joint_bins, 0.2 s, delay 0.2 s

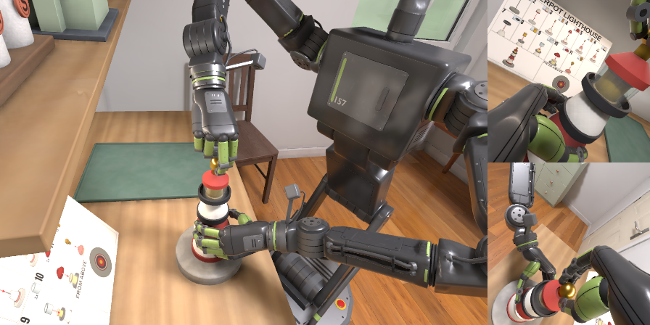R joints 132 26 -138 100 -30 30 143, 479 -54 297, 1 -1 -100, 36 93 -1, 19, tips 10 28 124, 24 57 125, 7 66 126, -10 43 56, -22 42 51. L joints 66 35 -104 101 143 21 4, 483 -51 136, -1 -93 -37, -100 1 0, 63, tips 16 -8 125, 22 -85 126, 5 -89 125, -12 -94 122, -27 -84 109. Torso joints 474. Base. Camera 756 286 625, -57 -57 -59, -76 64 12

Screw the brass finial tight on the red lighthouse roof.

142 134 130 131 132 141 130 170 130 118 128 127 144 128 127 137 128 128 127 130 129 126 131 130 150 133 139 122 115 132 255 128 136 127 127 119 127 127 121 128 128 125 128 128 121 125 128 128 128 128
